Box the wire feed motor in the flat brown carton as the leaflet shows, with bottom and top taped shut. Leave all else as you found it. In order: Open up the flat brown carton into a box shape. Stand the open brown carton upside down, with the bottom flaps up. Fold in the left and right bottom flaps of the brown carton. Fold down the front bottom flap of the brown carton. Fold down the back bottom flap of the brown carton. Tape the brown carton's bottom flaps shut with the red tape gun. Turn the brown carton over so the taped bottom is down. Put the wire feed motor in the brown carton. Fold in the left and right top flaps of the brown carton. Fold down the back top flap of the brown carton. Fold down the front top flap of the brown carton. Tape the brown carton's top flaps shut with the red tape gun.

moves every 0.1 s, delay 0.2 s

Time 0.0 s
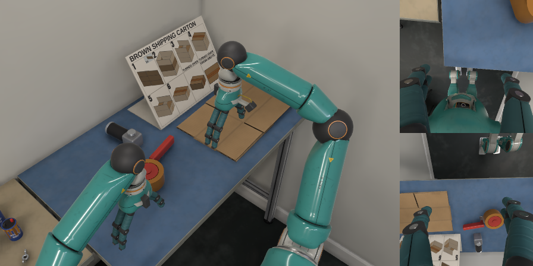C543 R521677445500600500437500422126t500425646i512574647m488574647e582650416 L464702383500600499563500577126t500575645i512426647m488426647e428677327

hold
R500498500 L500499500
R501495500e500494498 L500495500e501494499
R501490499e501489497 L501489499e502489498
R501485499e501485498 L501484499e503484498
R500482499e500482498 L500482500e503482498
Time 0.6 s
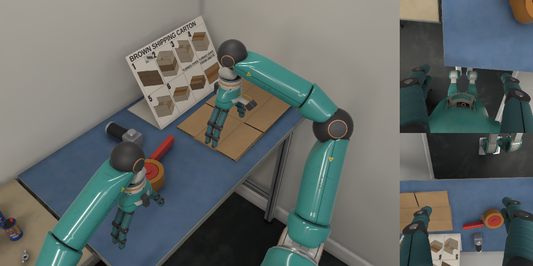C543 R521674445500600500437500422126t500425646i512574647m488574647e582648416 L464699383500600499563500577126t500575645i512426647m488426647e428674327

R500478500e499480498 L500478500e504479498
R500474500e498479497 L500474500e505476498
R500475500e498479498 L500475500501500501500e505476497
R500477500501500501500e499479498 L500477500e504477497
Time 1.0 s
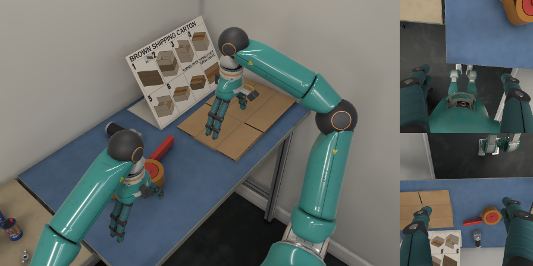C543 R522665444500600500437500422126t500425646i512574647m488574647e581639415 L464689383500600499563500577126t500575645i512426647m488426647e430665326

R500479500e500480498 L500479500e504479498
R500480500e500481499 L500480500e503480498
R500480500e499481500 L500480500e503480498
R500480500e499481499 L500480500e503480498
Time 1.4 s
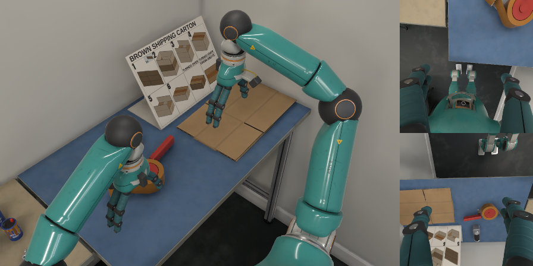C543 R522655444499600500437500422126t500425646i512574647m488574647e581631414 L464680383500600500563500577126t500575645i512426647m488426647e432655325

R500481500e499481499 L501481500e503480498
R500479500e499480499 L501479500e504479498
R500478499e500479499 L500479500e504479498
R501478499e500479498 L500478500e504478498
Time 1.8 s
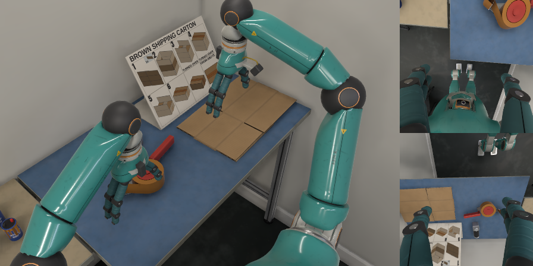C543 R522646444499600500437500422126t500425646i512574647m488574647e580622413 L464671383500600500563500577126t500575645i512426647m488426647e433646324

R501480500e501480498 L500479500e504479497
R500478500e500479498 L500478499e504478497
R500477499e501478498 L501477499e505476496
R501477499e502477498 L501477500501500501500e506475496
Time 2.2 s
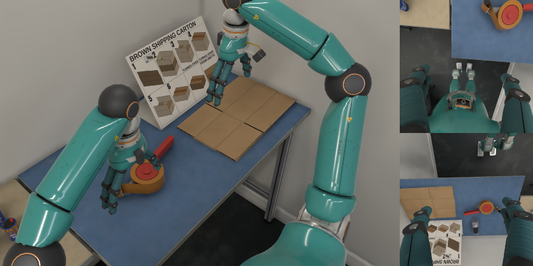C543 R522636444499600500437500422126t500425646i512574647m488574647e580613413 L464661383500600500563500577126t500575645i512426647m488426647e435637323

R501478500e503477498 L501478500e506476496
R501478500501500501500e502477498 L500477500e507475495
R500478500e502479498 L500477499e508475494
R500479499e500481500 L500479499e509476494
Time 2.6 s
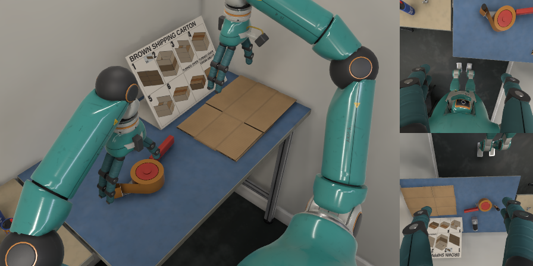C543 R522626444499600501437500422126t500425646i512574647m488574647e581603412 L465651383499600501563500577126t500575645i512426647m488426647e438626321

R500481499e500482501 L500481500e510477494
R500482500e499485502 L500482500e511477494
R500482500e498488504 L500483500e512479494
R503480498500500501500e503488501 L499486501e514481494
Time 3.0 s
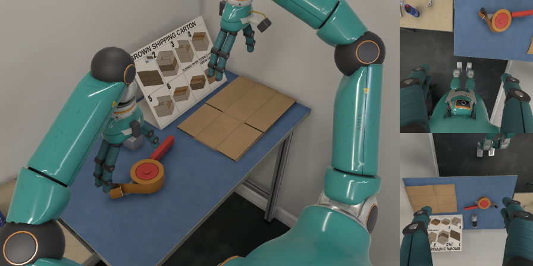C543 R522617444499600501437500422126t500425646i512574647m488574647e580595412 L465642382499600501563500577126t500575645i512426647m488426647e442616318

R508477494502500503500e512482492 L499490501499500499500e515483493
R510479492503500503500e514484489 L499496501e512490496
L498503502499500499500
L497504502
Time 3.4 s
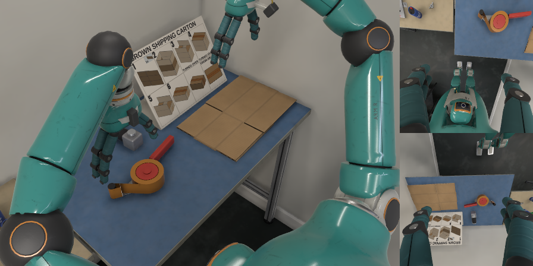C543 R525608441496600504437500422126t500425646i512574647m488574647e584589409 L465638383500600500563501577126t500575645i512426647m488426647e448609316

R499499501
hold
hold
L502498499
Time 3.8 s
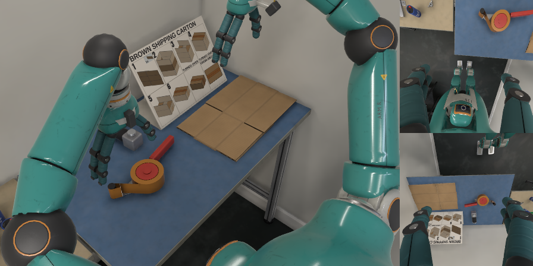C543 R525608442496600504437500423126t500425646i512574647m488574647e584589410 L463639383501600499563501577126t500575645i512426647m488426647e448610316

hold
L501501502501501499500
L504502504502502498500
L507504506504503496500
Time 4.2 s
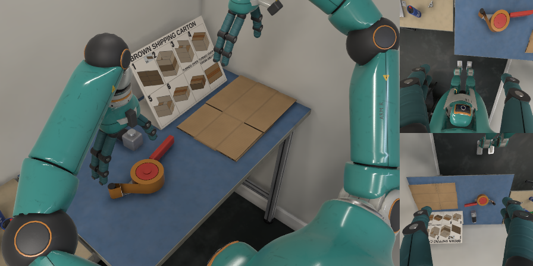C543 R525608442496600504437500423126t500425646i512574647m488574647e584589410 L464639384501600500564500577126t500575645i512426647m488426647e448610316

L509506508505504495500e496503497
L511507510506504494500e495503496
L513507511507505493500e495505498
L516508513509506491500e493508497
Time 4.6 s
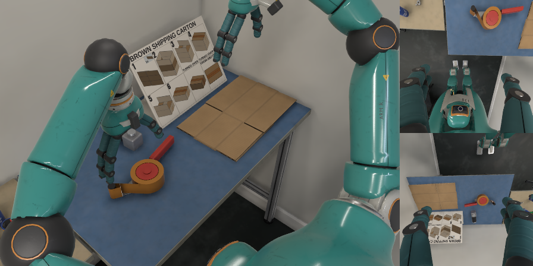C543 R525608441496600504437500423126t500425646i512574647m488574647e584589410 L468642387508599506567490573126t500575645i512426647m488426647e446612316

L519508514510506490500e492509496
L521509514511506488500e491511496
L523507515512507487500e491512495
L526503515513507486500e491512494
